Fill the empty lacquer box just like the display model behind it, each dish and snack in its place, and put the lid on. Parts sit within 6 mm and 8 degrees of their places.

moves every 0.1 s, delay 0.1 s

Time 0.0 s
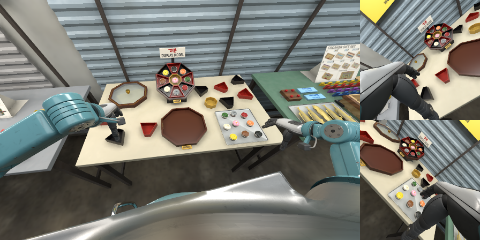C552 R606625316500600500478500598096t515488623i521606624m504606625e605595224 L441599314500600500522500402096t515512623i521394624m504394625e385571254 E487553

hold
B501498501
B504491505
B507483510
B511474515
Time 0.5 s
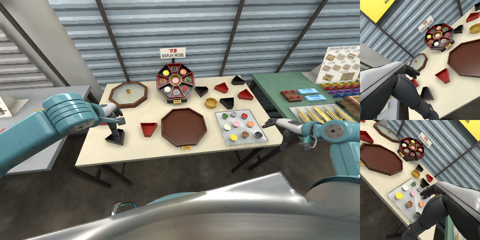C552 R606624316500600500478500598096t515488623i521606624m504606625e605595224 L441599314500600500522500402096t515512623i521394624m504394625e385571255 E487553

B514466520
B517459524
B520454527
B523449530
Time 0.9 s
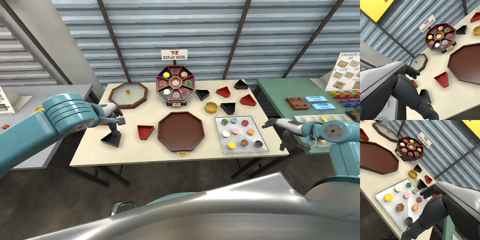C552 R606624316500600500478500598096t515488623i521606624m504606625e603595222 L441599314500600500522500402096t515512623i521394624m504394625e383571254 E487553

B525444533
B526441535
B527439536
B527438536
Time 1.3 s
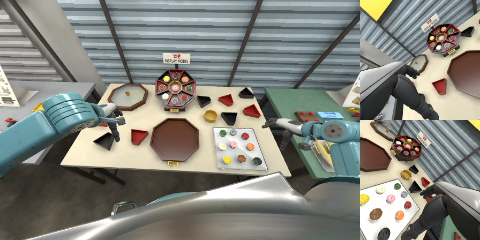C552 R606625316500600500478500598096t515488623i521606624m504606625e602595221 L441599314500600500522500402096t515512623i521394624m504394625e382571253 E487553

B527439536
B526441535
B525443534
B524447532
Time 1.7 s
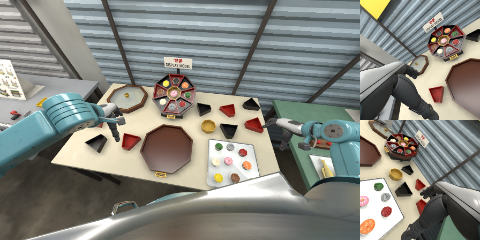C552 R606625316500600500478500598096t515488623i521606624m504606625e602595221 L441599314500600500522500402096t515512623i521394624m504394625e382571253 E487553

B522452529
B518457525
B515464521
B512471517
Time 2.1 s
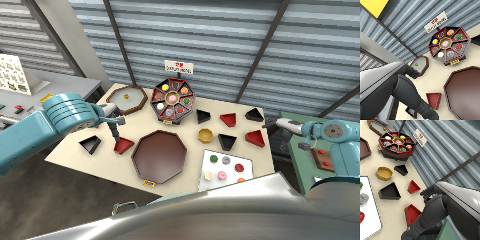C553 R606625316500600500478500598096t515488623i521606624m504606625e603594222 L441599314500600500522500402096t515512623i521394624m504394625e383571253 E487553

B509479512
B505487507
hold
hold
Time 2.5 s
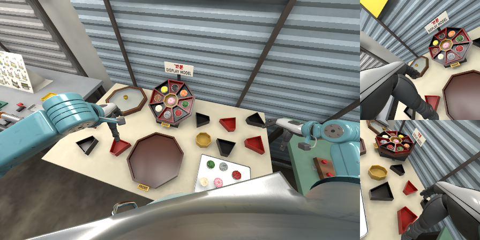C553 R605625316500600500478500598096t515488623i521606624m504606625e604594224 L441599314500600500522500402096t515512623i521394624m504394625e384570253 E487553

hold
hold
hold
hold
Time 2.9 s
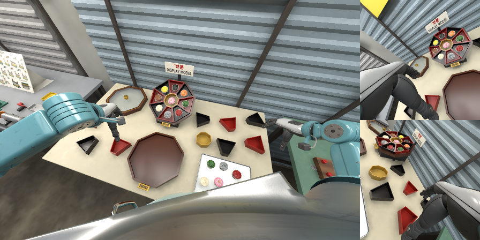C552 R606625316500600500478500598096t515488623i521606624m504606625e605595224 L441599314500600500522500402096t515512623i521394624m504394625e385571254 E487553

hold
R498499501
R492497506
R485494513500499500500
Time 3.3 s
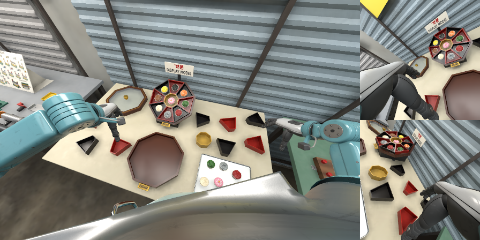C552 R605624316500600500478500598096t515488623i521606624m504606625e605595225 L441599314500600500522500402096t515512623i521394624m504394625e385571254 E487553

R476489521
R468486526500498500500
R464484529
R463484530500498500500
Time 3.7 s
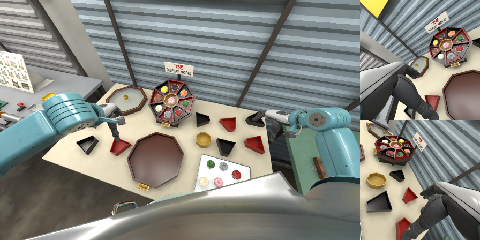C552 R594620326500600500476500597096t515488623i521606624m504606625e606595234 L441599314500600500522500402096t515512623i521394624m504394625e385571254 E487553

R464484530
R465485529
R472488523501499500500
R480492516501498500500
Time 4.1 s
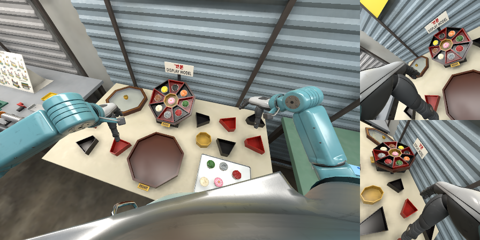C552 R578613338501600500475501597096t515488623i521606624m504606625e606595252 L441599314500600500522500402096t515512623i521394624m504394625e385571254 E487553

R488495509
R494497505
R497499502
hold
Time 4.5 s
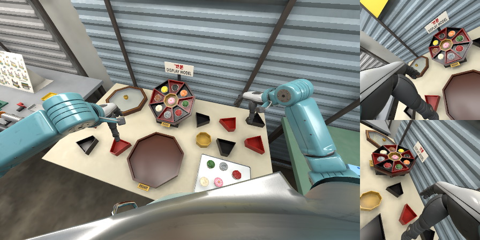C552 R574611342501600500473500596096t515488623i521606624m504606625e604595259 L441599314500600500522500402096t515512623i521394624m504394625e385571254 E487553

hold
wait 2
R500501500 L500501500
R500505501e500505501 L500505500e503511499
R500511500e502510501 L500512500e505522499
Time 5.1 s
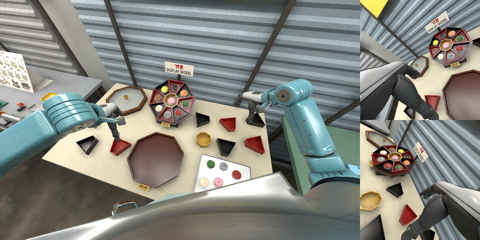C552 R574611342500600500473500596096t515488623i521606624m504606625e604595259 L441599314500600500522500402096t515512623i521394624m504394625e385570254 E487553

R500517500e505514501 L500517500e505528500
R500522500e506517500 L500521501e505531500
R500526500e505519499 L500526500e505533499
R500528500e503520498 L500528500e504533498
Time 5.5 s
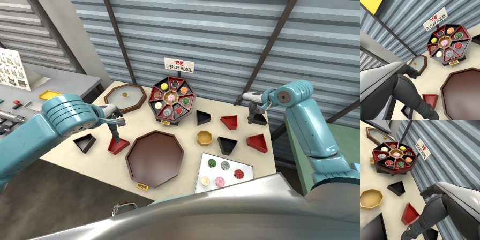C552 R574612341500600500473500596096t515488623i521606624m504606625e606592258 L441600313500600500522500402096t515512623i521394624m504394625e387574252 E487553

R500525500e503519499 L500525500e504530499
R500522500e503518500 L500522500e503528500
R500520500e503518501 L500521500e503527501
R500521500e502519501 L500521500e503527501
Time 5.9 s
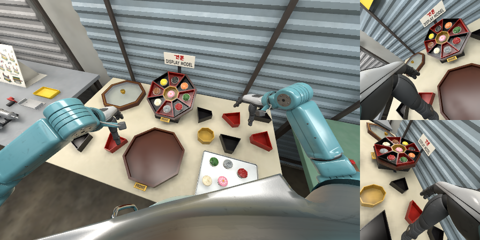C552 R574613340500600500473500596096t515488623i521606624m504606625e608593256 L441601312500600500522500402096t515512623i521394624m504394625e388579251 E487553

R500522500e502519501 L500522500e503527501
R500522500499500500500e503519501 L500522500e503526502
R500521500e503519501 L500521500e503527502
R500521500e503519500 L500521501e503527502
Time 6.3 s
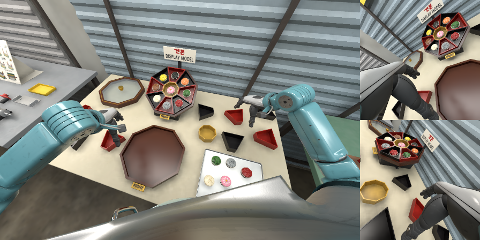C552 R575613338501600500473500596096t515488623i521606624m504606625e609592255 L441601310500600500522500402096t515512623i521394624m504394625e390581249 E487553

R500520500e503519500 L500520500e503526503
R500520500e503519500 L500520500e503526503
R500520500e503518500 L500521500e503527502
R500521500e503518500 L500521500e503527502
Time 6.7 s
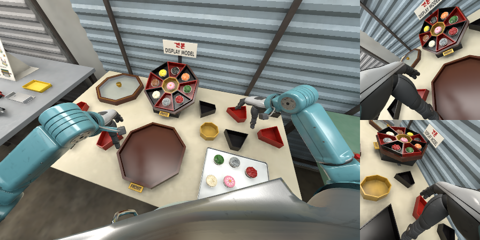C552 R575613336500600499473501596096t515488623i521606624m504606625e611589252 L442601308500600500522500402096t515512623i521394624m504394625e391583247 E487553

R500521500e503518499 L500520500e504528502
R500518500e504516500 L501518500e505528503
R500513500e505514501 L500514500e505526505
R500508500501500500500e505509501 L500508499e506520504
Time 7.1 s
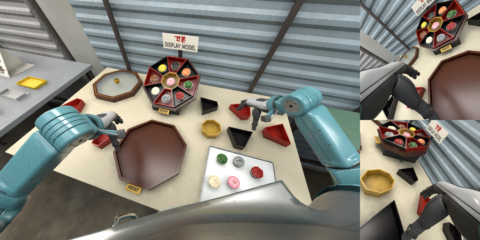C552 R576612333501600499473501596096t515488623i521606624m504606625e613588250 L443600305500600500522500402096t515512623i521394624m504394625e394586246 E487553

Re503502500 Le505511502
hold
hold
hold
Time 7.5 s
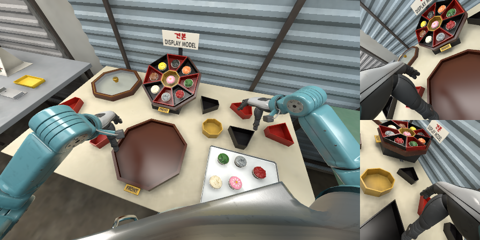C552 R576610332500600500473500596096t515488623i521606624m504606625e615587250 L443599304500600500522500402096t515512623i521394624m504394625e396588246 E487553

hold
R504501502500503500500 L490502501
R509501505500507500500 L479504501500501500500
R513501509500512500500 L468506501
R517502512500516500500 L459508501500501500500
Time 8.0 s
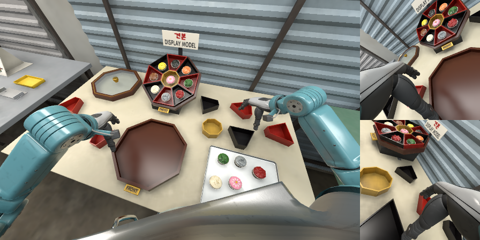C552 R578611333500600500478500598096t515488623i521606624m504606625e614588250 L439600305500600500521500402096t515512623i521394624m504394625e392587243 E487553

R520503513500518500500 L454508499500501500500
R521503512500518500500 L453508495500501500500
R520503513500518500500 L453508491500501500500
R520503513500518500500 L453508487500501500500
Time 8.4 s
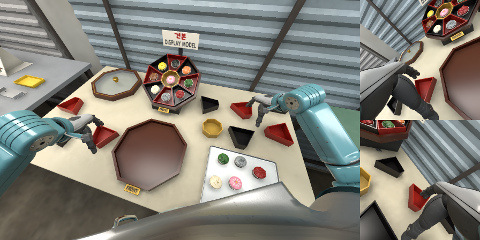C552 R586612339500600500503500600096t515488623i521606624m504606625e612589252 L420603304500600500520500402096t515512623i521394624m504394625e381581227 E487553

R520503513500518500500 L454508484500501500500
R520502512500518499500 L456508483
R518502512500516499500 L463506483500501500500
R516502510500514499500 L468505484e486448473
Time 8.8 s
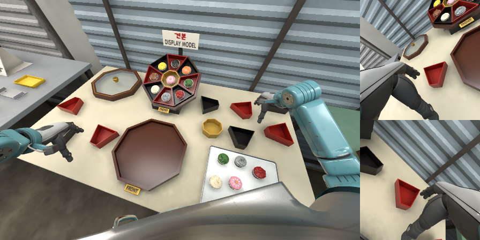C552 R595613344500600500530500595096t515488623i521606624m504606625e610590256 L400606298500600500518500402096t515512623i521394624m504394625e371567209 E487553

R516502510500513500500 L473504487e485425487
R517502510500514500500 L478503489e491410506
R517503512500515499500 L483503490500501500500e499427512
R518503512500517499500 L489501494e502461506
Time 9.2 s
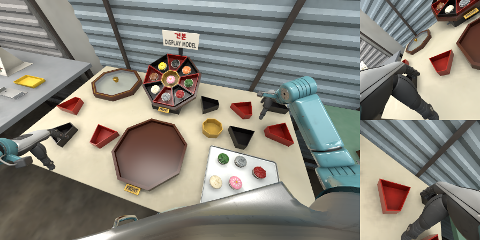C552 R602613349499600500549501587096t515488623i521606624m504606625e608591261 L388608292500600500517500402096t515512623i521394624m504394625e366537204 E487553

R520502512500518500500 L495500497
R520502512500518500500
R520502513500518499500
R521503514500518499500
